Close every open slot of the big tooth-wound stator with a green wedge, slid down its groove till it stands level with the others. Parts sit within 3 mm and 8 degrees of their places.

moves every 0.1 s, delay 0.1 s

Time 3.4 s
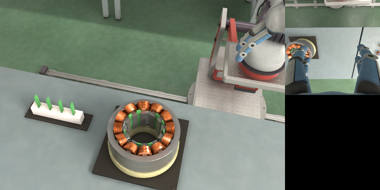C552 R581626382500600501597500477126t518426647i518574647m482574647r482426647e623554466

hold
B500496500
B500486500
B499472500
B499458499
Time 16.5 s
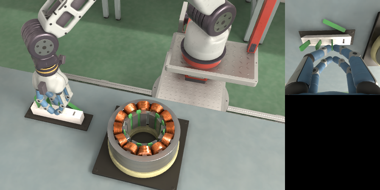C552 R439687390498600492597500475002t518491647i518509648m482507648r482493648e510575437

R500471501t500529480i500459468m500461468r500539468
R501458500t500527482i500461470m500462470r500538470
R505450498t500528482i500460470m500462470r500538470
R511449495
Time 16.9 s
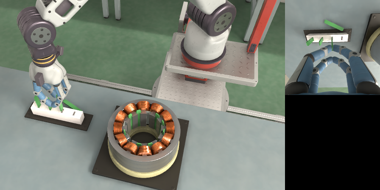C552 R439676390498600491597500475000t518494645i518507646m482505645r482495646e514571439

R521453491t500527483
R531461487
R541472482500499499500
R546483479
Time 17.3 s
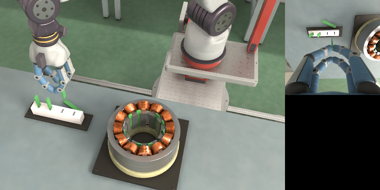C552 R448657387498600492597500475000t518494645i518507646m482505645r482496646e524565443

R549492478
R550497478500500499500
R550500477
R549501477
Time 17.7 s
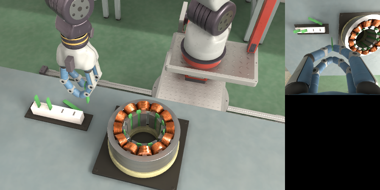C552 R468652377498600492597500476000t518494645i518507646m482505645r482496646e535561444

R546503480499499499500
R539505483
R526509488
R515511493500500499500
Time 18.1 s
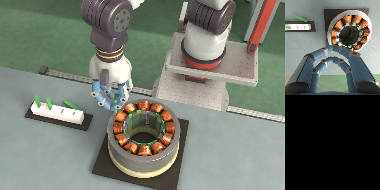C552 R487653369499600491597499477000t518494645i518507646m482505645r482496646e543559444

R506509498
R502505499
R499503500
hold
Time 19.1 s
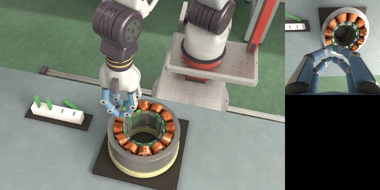C552 R491657367500600491597498477000t518494645i518507646m482505645r482495646e544559443

R500505500
R500505500500500499500
R500505500
R499505501
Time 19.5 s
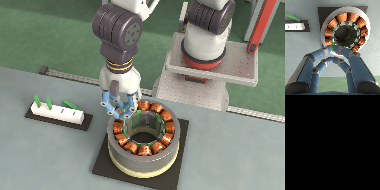C552 R491659367500600491597498477000t518494645i518507646m482505645r482496646e543559442

R500505501
R500505500
R500505499
R500505500
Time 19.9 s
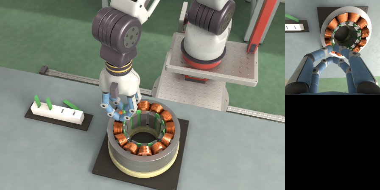C552 R490661367501600491597497477000t518494645i518507646m482505645r482495646e542560441

R500505500
hold
R500502500
hold
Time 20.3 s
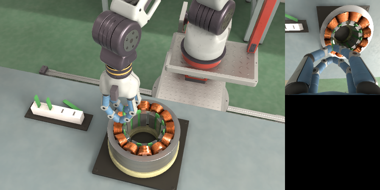C552 R490663367501600491597497477000t518494645i518507646m482505645r482496646e542560441

hold
hold
R500503500
R500508500
R500514500
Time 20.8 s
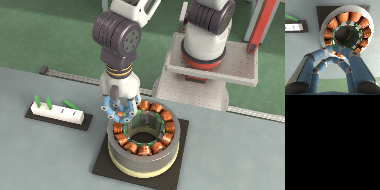C552 R490664367500600491597497477000t518494645i518507646m482505645r482495646e542560441

R500517500
R500519500
R500518500
R500517500
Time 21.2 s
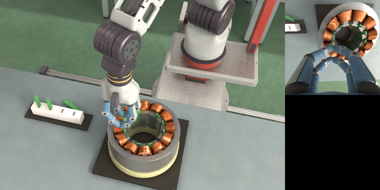C552 R490670367501600491597497477000t518494645i518507646m482505645r482495646e540561438

R500515500t500521488i500468479m500469480r500531480
R499511499t500507497i500488495m500488495r500512495
R500506500t500499500i500500501m500500501r500500501
R500503500i500501500m500500499r500500499
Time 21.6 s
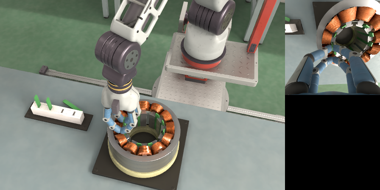C552 R490677367501600491597497477000t518493646i518507646m482505646r482495646e538563436

Rt500500499m500500499r500500499
Rt500500499i500500499m500500499r500500499
Rt500498499i500501499m500501499r500499499
Ri500502499
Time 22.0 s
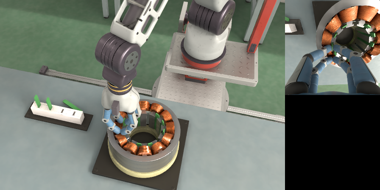C552 R490677367500600491597497477002t518491646i518509647m482507646r482493646e538563435

hold
Rm500501500r500499500
R500498500t500500501i500501501m500503501r500497501
R500492500i500501501m500504501r500496501
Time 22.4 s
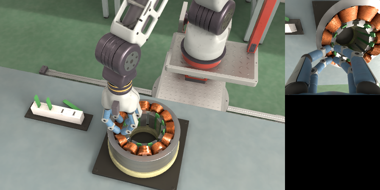C552 R490677367500600491597497477006t518489645i518511646m482508645r482492646e538563435

R496485502t500497502i500503501m500505501r500495501
R486481506t500497501
R473481511r500497500
R460488517
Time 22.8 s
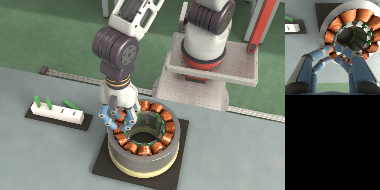C552 R488672368500600491597498477010t518487647i518513647m482513647r482488647e539562438

R452495520501501501500m500501500
R449499521
R449500521
R448501521500500501500
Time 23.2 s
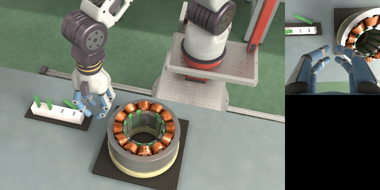C552 R469669376500600492597498476012t518486647i518514647m482514647r482486646e531564439

R449501521
R449501521
R450504521500501502500
R452512520
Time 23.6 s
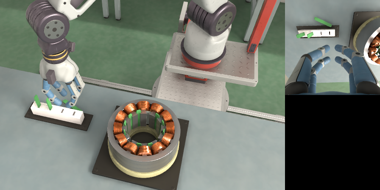C552 R448669385500600491597498476012t518486647i518514647m482514647r482486647e520568439

R458521517
R471532511
R485534506
R495529502
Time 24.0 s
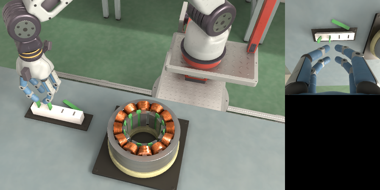C552 R431677392499600491597499475012t518486647i518514647m482514647r482486647e507575439

R499519501
R500511500
R500505499
hold
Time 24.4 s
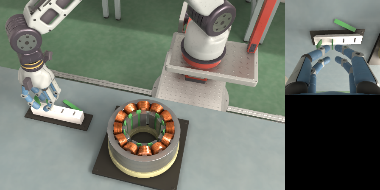C552 R429687393498600491597500475012t518486647i518514647m482514647r482486647e504579437

hold
hold
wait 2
R501502501t500503500i500497500m500497500r500502500
R501503501t500505500i500495500m500495500r500505500
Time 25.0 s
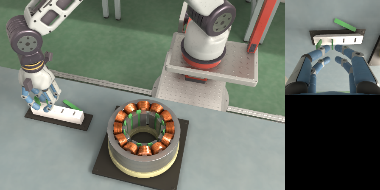C552 R429687393498600491597500475012t518486647i518514647m482514647r482486647e504579437

Rt500505500i500495500m500495500
Rt500505500i500494500m500495500r500505500
Rt500505500i500494500m500495500r500505500
R500499500t500500499i500499500m500495500r500505500
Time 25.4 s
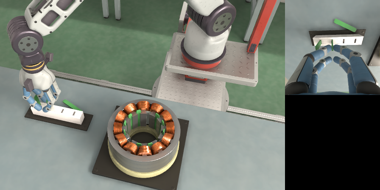C552 R430688393498600491597500475002t518492647i518509647m482509647r482491647e504579437

R500493500t500506497i500491496m500492497r500507497
R500485500t500517490i500474485m500477486r500522487
R500470500t500528483i500462473m500465473r500535474
R501457500t500530481i500459469m500462470r500538471
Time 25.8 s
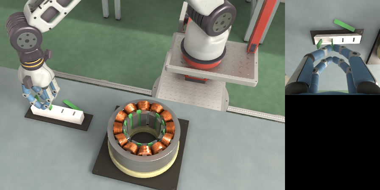C552 R430683393498600491597500475000t518493646i518507647m482505646r482495646e505578438

R506449498500502500500
R511448495500503500500t500528482r500537472
R522453491500505500500
R532461486500508499500
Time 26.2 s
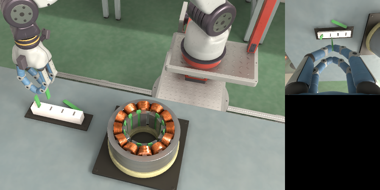C552 R433662391497600491596500472000t518494646i518507646m482504645r482495645e512572441

R541474481500509499500
R546485479500508499500
R549493478500508499500
R550497478500509499500
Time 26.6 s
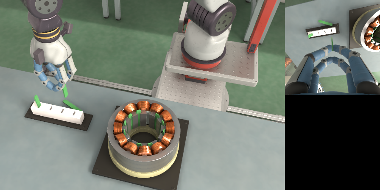C552 R450652383497600492592500461000t518494646i518507646m482504645r482495645e525565442

R550500477500509499500
R550500477500509499500
R550500478500508499500
R550500478500508499500
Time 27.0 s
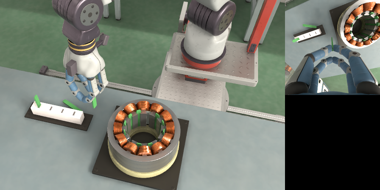C552 R471652373496600493586500449000t518494646i518507646m482504645r482495645e536561443

R550500478499509499500
R550500478499509499500
R550500478500508499500
R549502478500508499500
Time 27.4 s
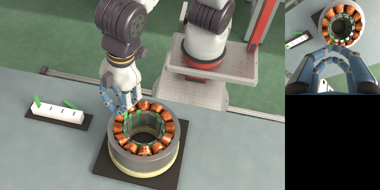C552 R492652364495600493579499438000t518494646i518507646m482504645r482495645e545559443

R545504480499507499500
R538508483499506499500
R525513488
R513514494500501499500
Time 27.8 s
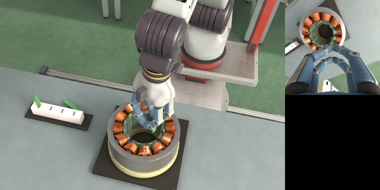C552 R510655356495600493572499431000t518494646i518507646m482504645r482495645e550558441

R505510498
R501506500
R500503500
hold
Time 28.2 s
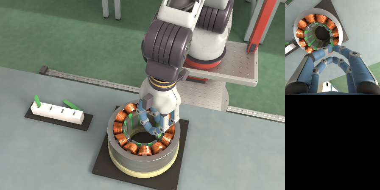C552 R512658355496600493572498431000t518494646i518507646m482504645r482495645e550559439

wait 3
R500501500
R500503500
R500505499499500499500
R500506499
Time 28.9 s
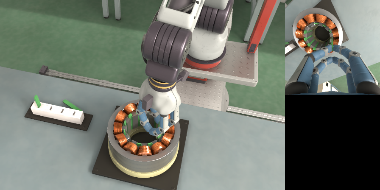C552 R512659355496600493572498431000t518494646i518507646m482504645r482495645e550559439

R500506500
R500506500
R500505500
R500505500
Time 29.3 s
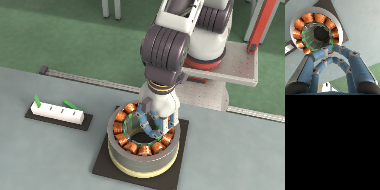C552 R512662355497600492572497431000t518494646i518507646m482504645r482495645e550559438

R500504500
hold
hold
hold
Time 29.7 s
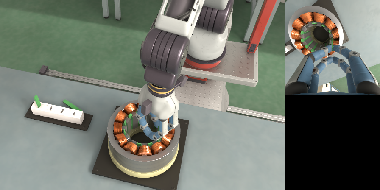C552 R512663355497600492572497431000t518494646i518507646m482504645r482495645e549560438

hold
R500504500
R500508500
R500514500
R500517500
R500519500
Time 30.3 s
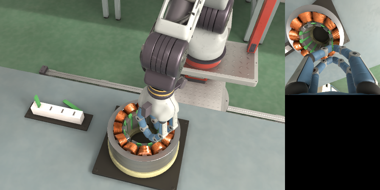C552 R512666355497600492572497431000t518494646i518507646m482504645r482495645e549560436

R500518500
R500517499
R500515500t500521488i500467479m500471481r500529481
R500511500t500508497i500487495m500489495r500511495
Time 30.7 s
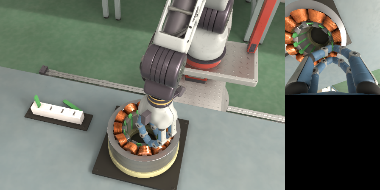C552 R512674355497600492572497431000t518494646i518507646m482504645r482495645e547562433

R500506500t500499500i500500501m500500501r500500501
R500503500i500501500m500501500r500499500
Rt500500499
Rt500500499i500501499m500500499r500500499
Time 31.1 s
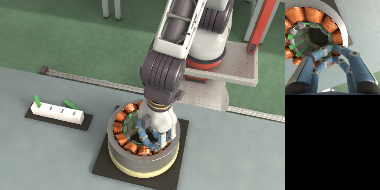C552 R512677355497600492572497431001t518491647i518508647m482506647r482493646e547562432

Rt500498499i500503499m500501499r500498499
hold
R500499500
R500493500m500503500r500498500
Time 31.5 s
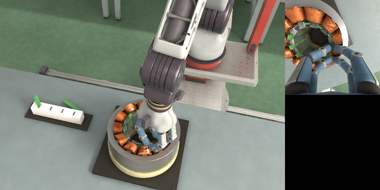C552 R512677355497600492572497431006t518490645i518511646m482507645r482491645e547562432

R498486501t500497501i500503500m500505501r500496501
R488481505500499500500m500506501r500496501
R475481511500498500500
R462487516500496500500r500498501
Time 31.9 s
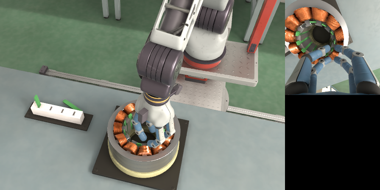C552 R509671356497600492573497431011t518487646i518514646m482512646r482488646e547561434

R453494519500493501500t500499500
R449499521501492501500
R449500522501492501500
R450500521500492501500
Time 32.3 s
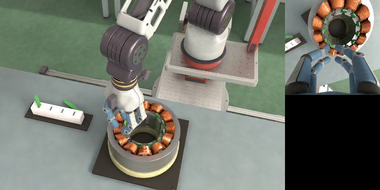C552 R489669364497600492579497439012t518486646i518514646m482514646r482486647e541561437

R450500522500492501500
R449500522501492501500
R449501521501492501500
R450500521500492501500
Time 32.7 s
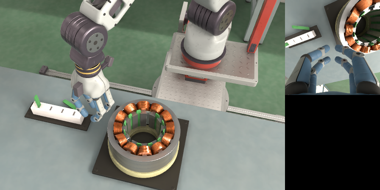C552 R468669374498600492586497449012t518486646i518514646m482514646r482486647e532564438

R450500522500492501500
R450500521501492502500
R450501521501491502500
R450501521500491501500
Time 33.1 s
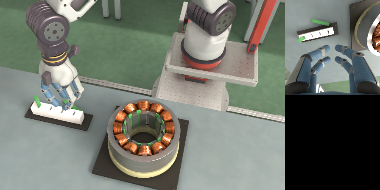C552 R447669383498600492591499459012t518486646i518514646m482514646r482486647e521568438

R450503522500492501500
R452510521501492501500
R456518519501493501500
R469529513500495501500
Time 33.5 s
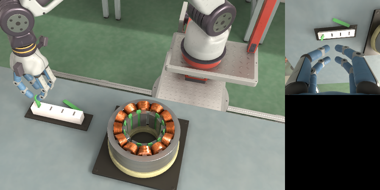C552 R426672392498600492596499471012t518486646i518514646m482514646r482486647e508575439

R482534508500497501500
R493531503
R498522501
R500512499
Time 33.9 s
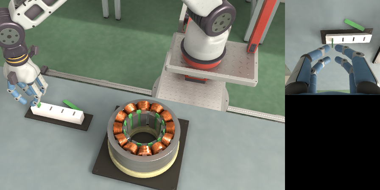C552 R420684395498600492597500475012t518486646i518514646m482514646r482486647e499582438

R500506499
hold
R500501500
R500501500
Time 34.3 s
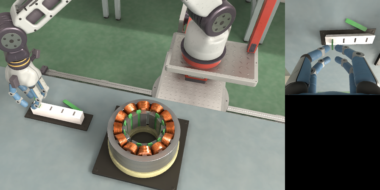C552 R420687395498600492597500475012t518486646i518514646m482514646r482486647e498583438

hold
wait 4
R501500500
hold
hold
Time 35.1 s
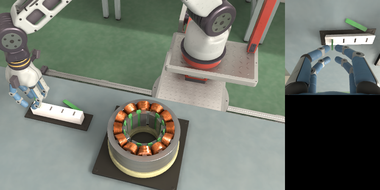C552 R420687395498600492597500475012t518486646i518514646m482514646r482486647e498583438

hold
R500501500t500503500i500498500m500497500r500504500
R501502500t500504500i500496500m500496500r500505500
Rt500504500m500496500r500505500
Rt500504500i500496500m500495500r500506500
Rt500504500i500496500m500495500r500505500
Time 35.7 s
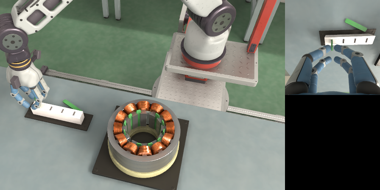C552 R420688395498600492597500475006t518490646i518511646m482511646r482490647e498583438

R500499500t500504500i500496500m500495500
R500494500t500501500i500499500m500499500r500502499
R500485500t500511495i500484492m500484492r500517491
R500472500t500521487i500469480m500470480r500532479
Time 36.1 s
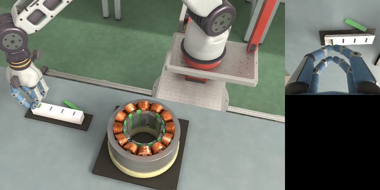C552 R420687395498600492597500475002t518492647i518510647m482507647r482493647e498583438

R500461500t500528480i500460470m500461469r500540468
R502455499500505500500t500527482i500462472m500462471r500539470
R505455497500511500500i500461472m500462471
R512458494500520500500
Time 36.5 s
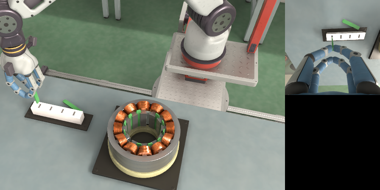C552 R420672395497600492596500472000t518495645i518508645m482505645r482496645e503579440

R518462490500527500500
R525470486499530499500
R531478484499531499500
R535487482500531499500
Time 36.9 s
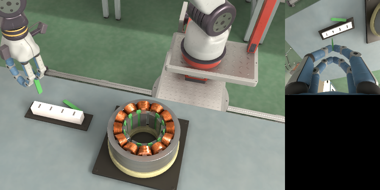C552 R427656391495600493581500441000t518495645i518508645m482505645r482496645e511572440

R537493481500532500500
R538498481500532500500
R540498482499532499500
R540500482499532499500
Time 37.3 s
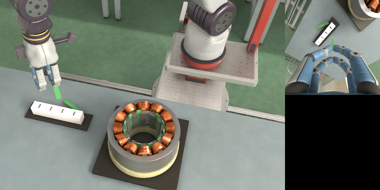C552 R442652383492600496546500411000t518495645i518508645m482505645r482496645e522567440

R540500482499532499500
R540501482500532499500
R541500482500532499500
R542500482499532499500
